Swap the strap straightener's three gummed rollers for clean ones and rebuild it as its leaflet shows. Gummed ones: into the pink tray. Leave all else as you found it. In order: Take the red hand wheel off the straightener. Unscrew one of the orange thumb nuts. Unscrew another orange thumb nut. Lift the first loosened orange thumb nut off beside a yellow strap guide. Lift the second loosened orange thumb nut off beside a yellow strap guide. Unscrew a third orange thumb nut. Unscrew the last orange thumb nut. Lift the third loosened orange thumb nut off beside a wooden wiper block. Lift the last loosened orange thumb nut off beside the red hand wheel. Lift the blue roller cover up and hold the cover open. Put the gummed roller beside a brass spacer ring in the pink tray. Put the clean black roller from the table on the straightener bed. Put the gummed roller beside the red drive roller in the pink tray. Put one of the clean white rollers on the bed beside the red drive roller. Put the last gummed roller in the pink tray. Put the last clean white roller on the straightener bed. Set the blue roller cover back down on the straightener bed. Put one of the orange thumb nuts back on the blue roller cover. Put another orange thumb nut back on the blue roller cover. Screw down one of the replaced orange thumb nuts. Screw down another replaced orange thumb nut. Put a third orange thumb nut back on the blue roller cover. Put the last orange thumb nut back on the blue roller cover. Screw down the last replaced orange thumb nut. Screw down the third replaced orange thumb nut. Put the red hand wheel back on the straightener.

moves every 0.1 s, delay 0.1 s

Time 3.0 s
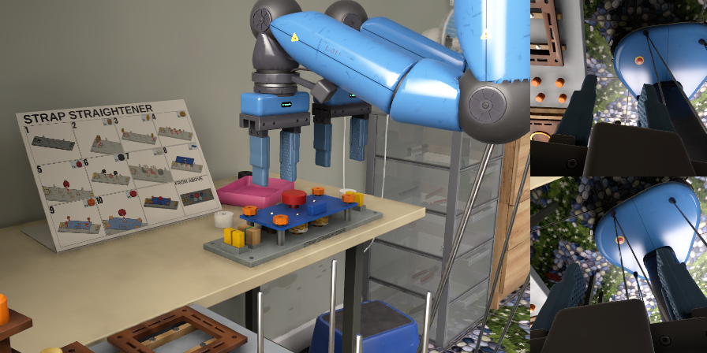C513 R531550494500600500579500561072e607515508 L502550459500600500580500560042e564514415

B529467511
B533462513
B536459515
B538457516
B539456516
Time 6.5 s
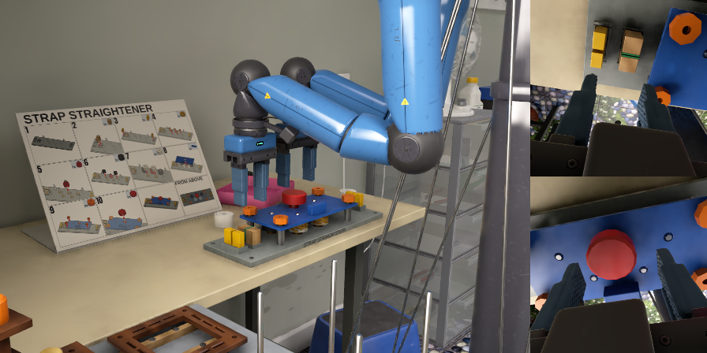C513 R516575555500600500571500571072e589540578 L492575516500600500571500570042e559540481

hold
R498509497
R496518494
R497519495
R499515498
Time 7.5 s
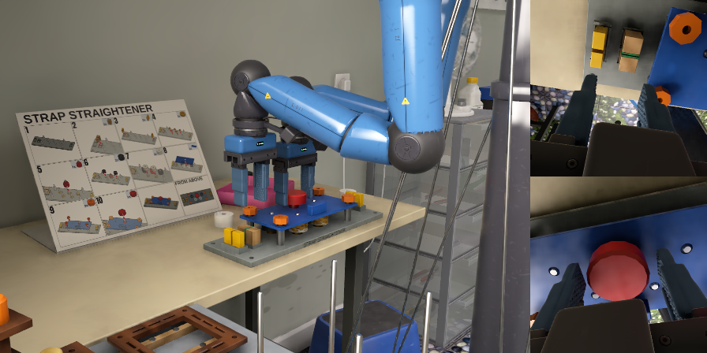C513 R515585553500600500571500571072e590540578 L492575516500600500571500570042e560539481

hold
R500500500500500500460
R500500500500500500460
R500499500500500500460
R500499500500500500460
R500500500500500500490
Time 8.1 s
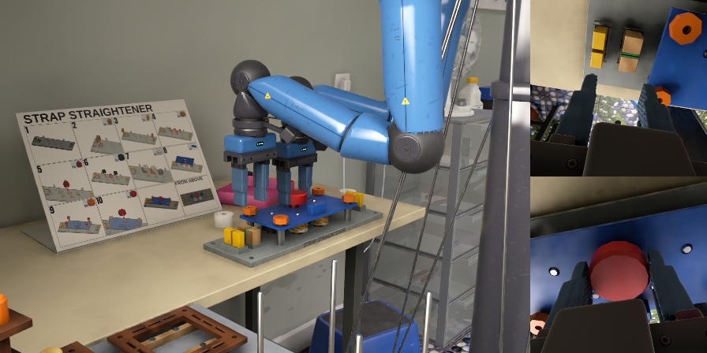C513 R515585553500600500571500571055e590540578 L492575516500600500571500570042e560539481

R500500500500500500490
R500498500500500500490 L500500502500504500500
R500487500 L500501508500522500500
R500476503 L500501514500540500500
R503475517 L500501517500549500500
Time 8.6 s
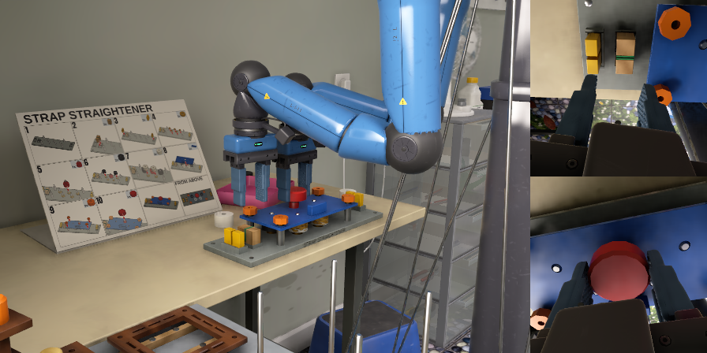C513 R515581553500600500571500571055e589540578 L492575519500600500585500552042e559539481

R506484533 L500502517500551500500
R507493543 L500503518500551500500
R507498547 L499503518500551500500
R507500549 L499503516500551499500
R507501549 L499503515500551499500
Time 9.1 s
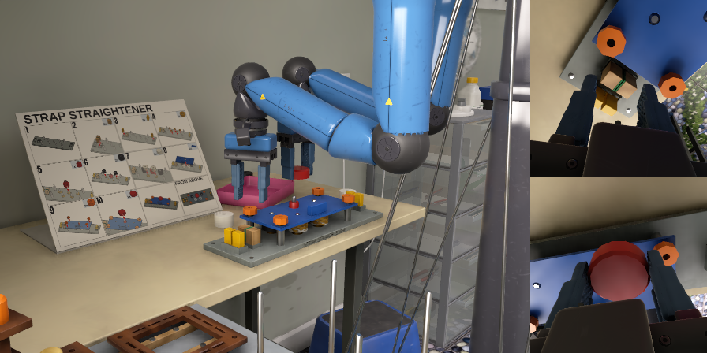C513 R518575573500600499571501571055e593540581 L491577528500600500591500459042e554540483

R507503548 L500504514500551500500
R507507546 L500505513501551500500
R506520538 L500507512501551500500
R504534527501499500500 L499509510500551500500
R502540514 L500511507500551500500
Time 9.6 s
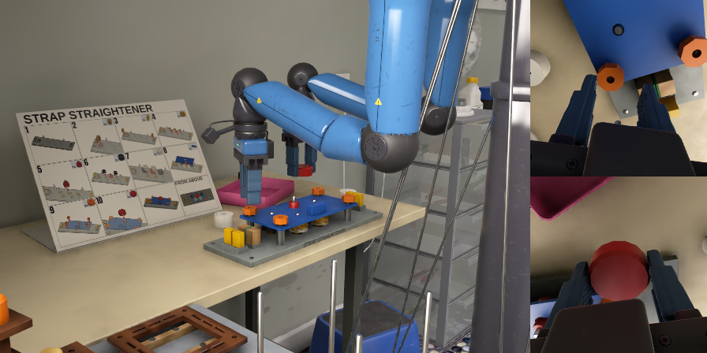C513 R522581597500600499571500571055e598540582 L491580536500600500517500401042e550540485

R500539504 L500512505501548500500
R500532500 L500512502501530500500
R500524499 L500512500
R501517499 L500509500
R501511500 L500506500
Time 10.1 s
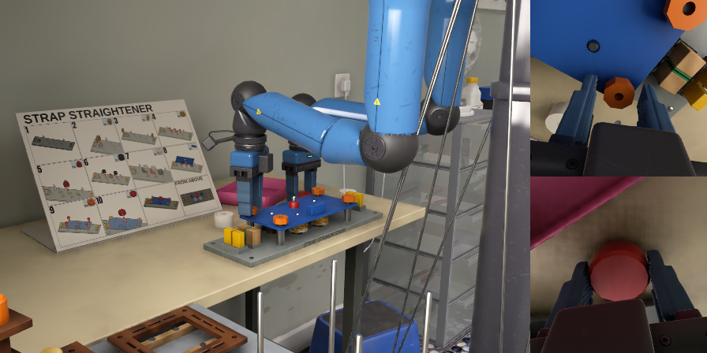C513 R522599599501600500570500571055e600540582 L491587537500600500462500407042e550540485

R500506500 L500503500
hold
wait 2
R500499500500500500517
hold
hold
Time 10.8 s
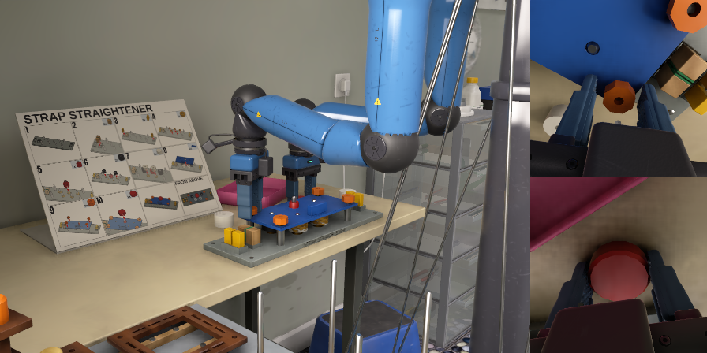C513 R522601599500600500570500571055e600540581 L491588537500600500463500407042e550540485

R500500500
hold
hold
R500498500
R500490500
R500480500500502500500
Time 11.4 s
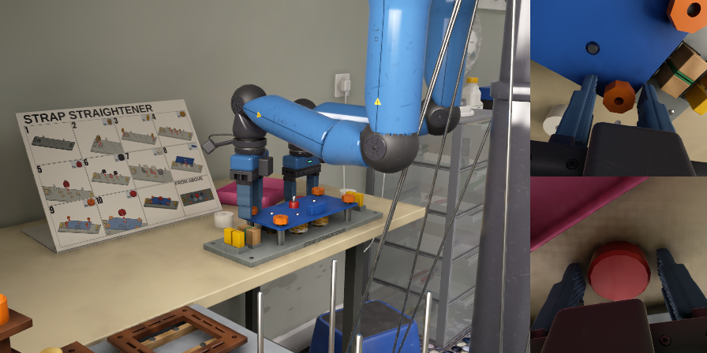C513 R522601599500600500570500571072e600540581 L491588537500600500463500407042e550540485

R501469500500510500500
R502461498500518500500
R507460489500525500500
R514465478500530500500
R521479469500529500500
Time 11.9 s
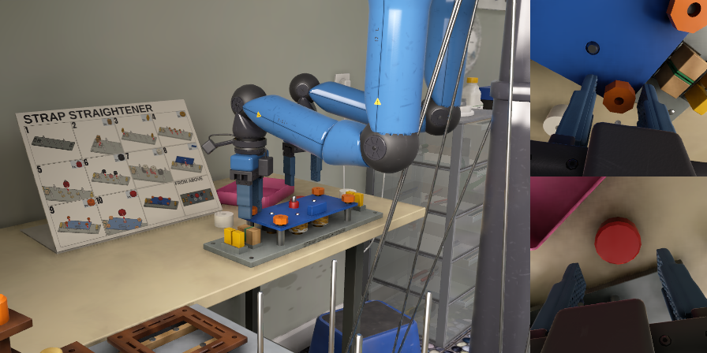C513 R523584597500600500586500552072e600540581 L491588537500600500463500407042e550540485

R526492462500527499500
R527498459499525499500
R527500459499525500500
R528502459499525500500
R527504460499525500500
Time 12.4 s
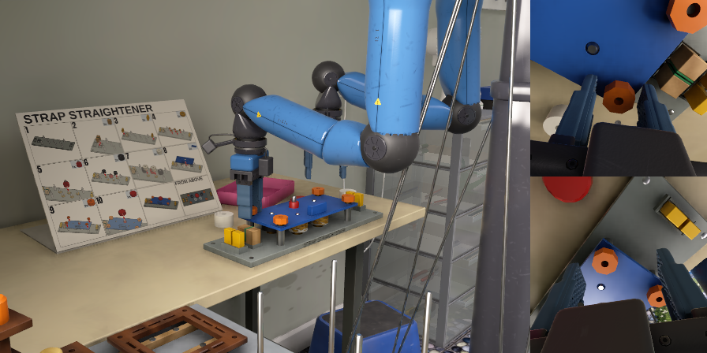C513 R536578577500600501600500503072e613539583 L491588537500600500463500407042e550540485

R522512467499525500500
R516520476499523500500
R509520487499515499500
R503515496
R501510499
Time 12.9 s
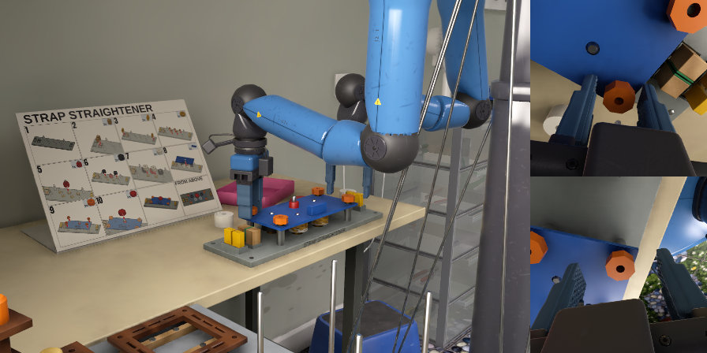C513 R546585562500600500593500463072e620537589 L491588537500600500463500407042e550540485

R501507499
hold
R500501500
hold
hold
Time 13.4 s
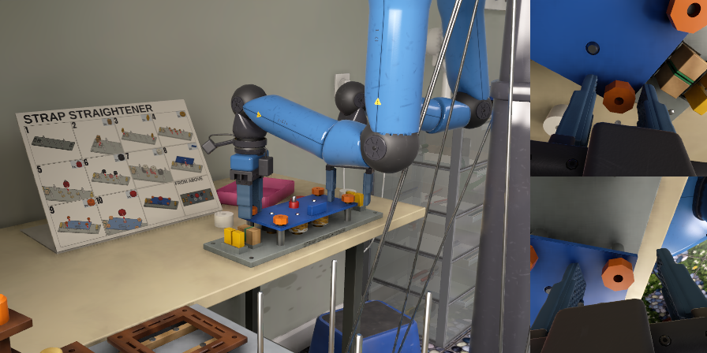C513 R546588562500600500593500462072e621537589 L491588537500600500463500407042e550540485

R500499500500500500460 L500500500500500500460
R500499500500500500460 L500500500500500500460
R500500500500500500460 L501500500500500500460
hold
R500500500500500500460
R500500500500500500460 L500500500500500500469
R500500500500500500460
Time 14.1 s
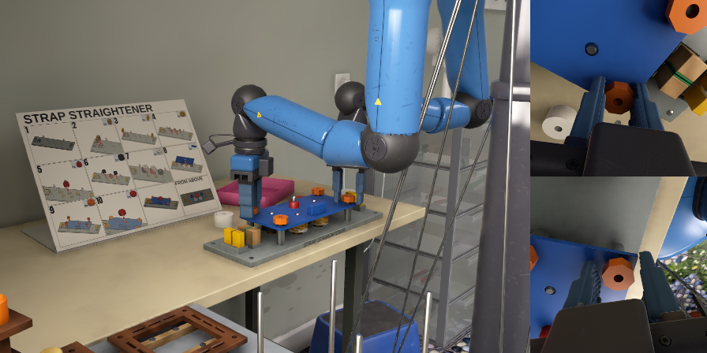C513 R546588562500600500593500462034e621537589 L491588537500600500463500407027e550540485

hold
hold
hold
R501499500500496500500 L500500501500497500500
R500499500500479500500 L500499500500478500500
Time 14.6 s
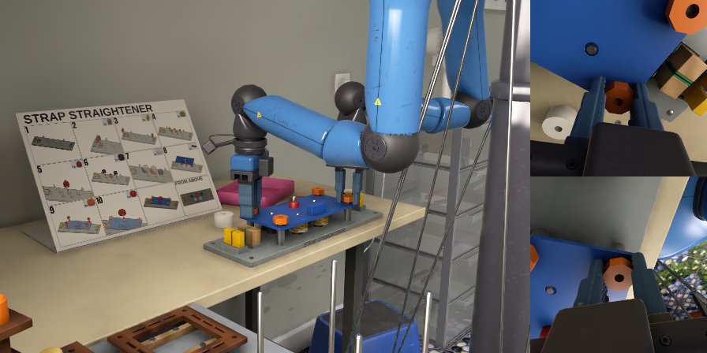C513 R546588562500600500593500463027e621537589 L491588537500600500463500407027e550540485

R500499501500461500500 L500499500500457500500
R500499501500452500500 L500499500500448500500
R500499501500450500500 L500499500500446500500
R500499501500450500500 L500499500500445500500
R500499501500451500500 L500499500500446500500
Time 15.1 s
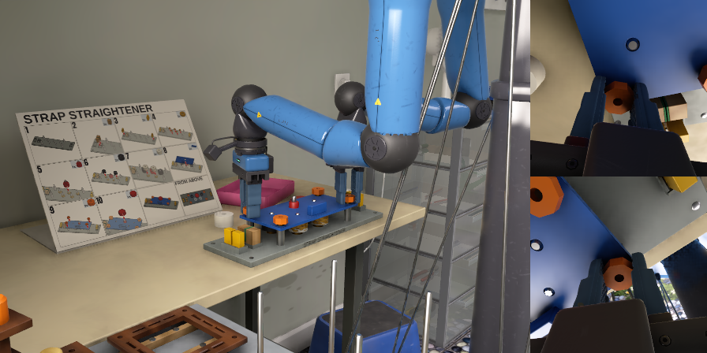C513 R546588562500600500592500538027e621537589 L491588537500600500545500411027e550540485

R500499501500451500500 L501499500500446500500
R500499501500451500500 L501499500500446500500
R500499501500450500500 L501499499500446500500
R500499501500450500500 L501499499500446500500
R500499501500451500500 L501499499500446500500
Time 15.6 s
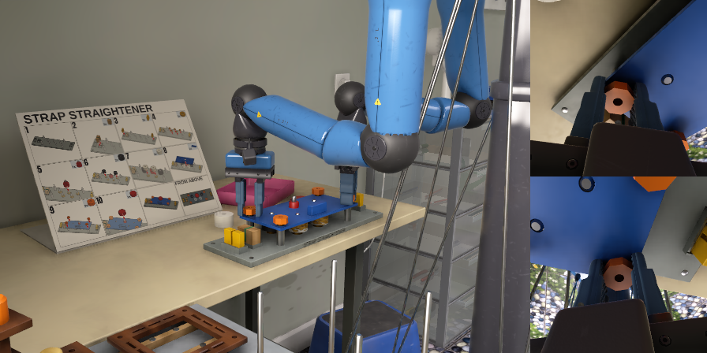C513 R546588562500600500524500597027e621537589 L491588537500600500600500492027e550540485

R500499501500451500500 L501499499500446500500
R500499501500450500500 L501499499500446500500
R500499501500450500500 L501499499500446500500
R500499501500451500500 L501499499500446500500
R500499501500451500500 L501499500500446500500
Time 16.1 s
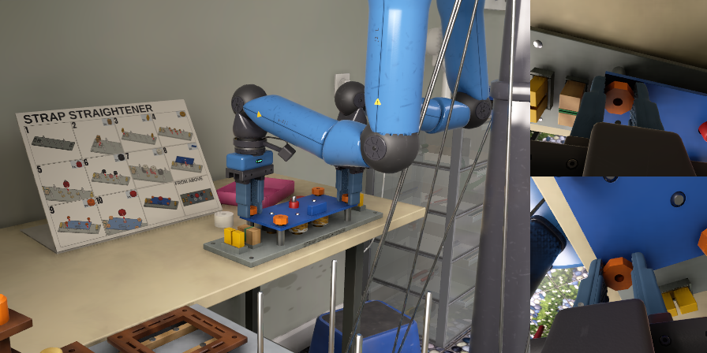C513 R546588562500600500436500576027e621537589 L491588537500600500558500581027e550540485

R500499501500450500500 L502499500500446500500
R500499501500450500500 L502499500500446500500
R500499501500451500500 L502499500500446500500
R500499501500451500500 L502499500500446500500
R500499501500451500500 L502499500501446500500
